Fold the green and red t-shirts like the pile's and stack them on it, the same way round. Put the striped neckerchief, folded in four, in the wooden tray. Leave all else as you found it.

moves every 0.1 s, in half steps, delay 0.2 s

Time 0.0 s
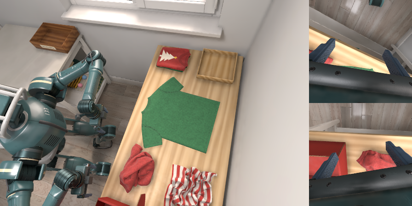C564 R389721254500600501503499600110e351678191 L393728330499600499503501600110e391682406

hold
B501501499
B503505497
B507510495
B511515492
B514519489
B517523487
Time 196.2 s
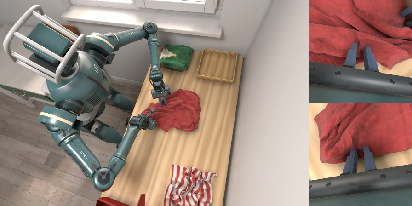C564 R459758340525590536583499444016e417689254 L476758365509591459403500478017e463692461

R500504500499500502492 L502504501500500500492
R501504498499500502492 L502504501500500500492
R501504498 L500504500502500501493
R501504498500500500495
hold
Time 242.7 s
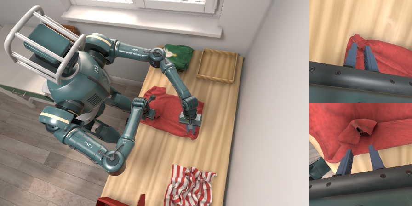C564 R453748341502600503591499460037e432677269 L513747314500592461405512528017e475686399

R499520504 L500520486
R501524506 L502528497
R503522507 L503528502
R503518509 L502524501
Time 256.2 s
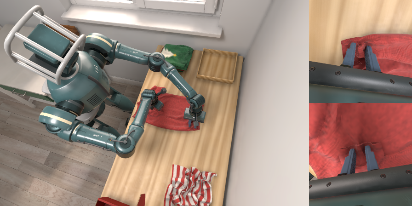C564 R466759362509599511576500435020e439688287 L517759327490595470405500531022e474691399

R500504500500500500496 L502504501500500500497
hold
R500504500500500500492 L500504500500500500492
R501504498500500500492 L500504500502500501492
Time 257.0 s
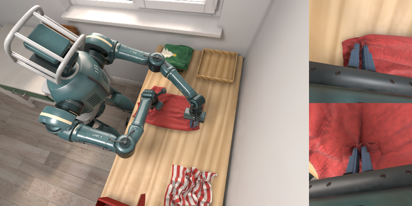C564 R466759362509599511576500435007e439688287 L517759327490595471405499531008e473691398

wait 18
L500506500
hold
L500504500
hold
hold
hold
hold
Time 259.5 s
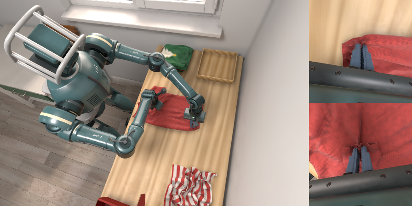C564 R466759362509599511576500435007e439688287 L517759327491595471405500531004e473691399

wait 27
R498494496 L501496498
R497482491503500500500 L502488494498498499500
R496468485504498498500 L501478488496498495500
R494458481506498499500 L499472484495498494500
R493452478507496497500 L497468483495498494500
R492450473507496497500 L498468482495500494500
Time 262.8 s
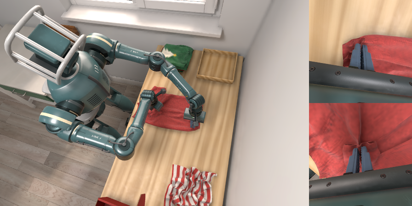C564 R465755360510599512576501435007e438686284 L517756326492595470405502530004e474690400

R490454469507496497500 L499470477496500492500
R490462466508498499500 L496476475496498492500
R490470466508498499500 L494484474495498494500
R488478465507496497500 L494488474493498493500
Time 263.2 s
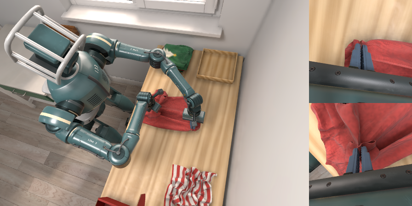C564 R463745355512598518578502437007e435681275 L516750322497594466405508529004e475686402

R489486463500496500500 L495494472492498494500
R489490460493496503500 L493498471491500496500
R485492458491496503500 L493502468491500499500
R483494454491496503500e483478476 L491502467490500500500
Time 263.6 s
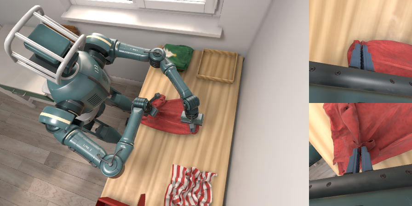C564 R461740347512597522579503439007e429679265 L515747316502592462405514527004e475686401

R483494451491496503500 L491504464488500499500
R484494450489494502500 L489506463490500498500
R482498449489494502500 L489508460490500498500
R481498447491496503500 L489506460490500498500
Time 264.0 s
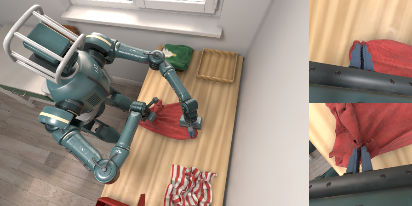C564 R458738338510598516581501442007e425675260 L513747309503589455405516526004e474687398

R481498450492496501500 L489508463491500499500
R485498458493498503500 L491508467493500500500
R490498469494498501500 L494508477493500500500
R493500478 L496506485
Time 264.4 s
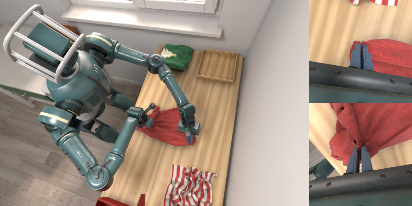C564 R453738327508599509583498445007e420673254 L510749301504586449405519525004e472689394

R495500489497498500500
R498500496499500502500 L500500497
hold
hold
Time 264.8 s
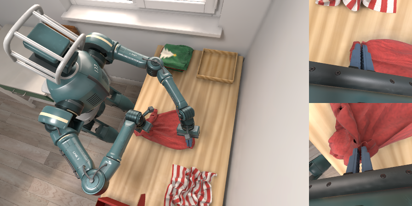C564 R452738322508600506584497446007e417673251 L509750297504584447405520525004e471691392

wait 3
R502506504 L502498504
R503512507 L503496509502500501500
R502520511 L504496515503500502500
R504526512501500498500 L506496519504500501500
